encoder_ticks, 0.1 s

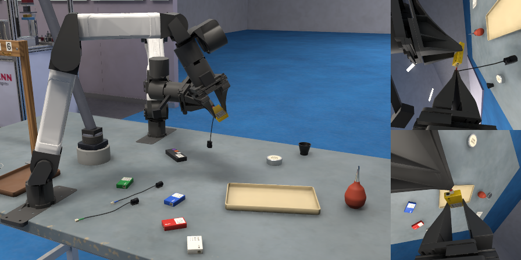R joints 36 16 74 62 98 86, 415 -20 201, 46 17 -87, 68 56 47, 29. L joints 59 -4 142 -46 149 70, 375 17 205, 100 0 -2, -2 38 -93, 2. Camera 794 -1046 479, -38 88 -29, 92 40 0
2453,2226,2891,2750,3159,3031,29,2720,1997,3665,1530,3743,2839,2

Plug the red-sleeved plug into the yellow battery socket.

2459,2226,2890,2734,3169,3029,19,2712,1997,3665,1528,3745,2861,0
